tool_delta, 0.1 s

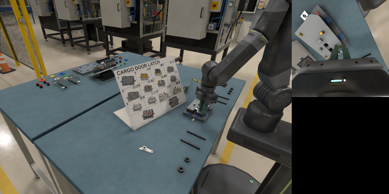R 308 495 695, 0 100 0, 34 0 -94, 14. Base. Camera 553, 1 52 86, 100 -2 0

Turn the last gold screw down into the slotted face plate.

R500500500500499455509 B500500500
